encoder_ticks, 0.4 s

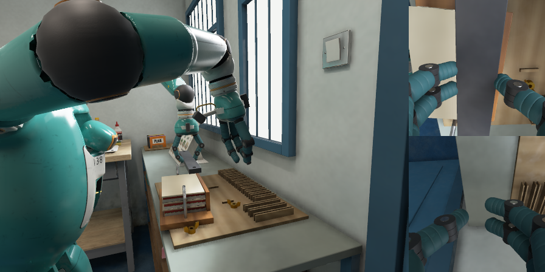R joints 81 71 -56 108 85 -90 -38, 495 -253 265, 26 0 -96, -5 100 -2, 16, tips 0 -17 146, 12 16 147, -12 16 147. L joints 123 49 -118 105 -64 56 62, 432 110 185, 0 -2 -100, 100 -4 0, 34, tips 0 25 145, 12 -25 146, -12 -25 147. Torso joints 484. Base. Camera 285 -734 392, 24 96 -15, 97 -25 -4
2973,2856,1408,3272,3012,1023,1612,16,0,-17,146,12,16,147,-12,16,147,3443,2605,711,3248,1317,2681,2756,34,0,25,145,12,-25,146,-12,-25,147,484,0,0,2048

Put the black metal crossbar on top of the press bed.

2974,2856,1408,3273,3012,1023,1613,16,0,-17,146,12,16,147,-12,16,147,3466,2541,704,3305,1301,2631,2853,19,0,-4,131,12,-3,139,-12,-1,138,484,0,0,2048
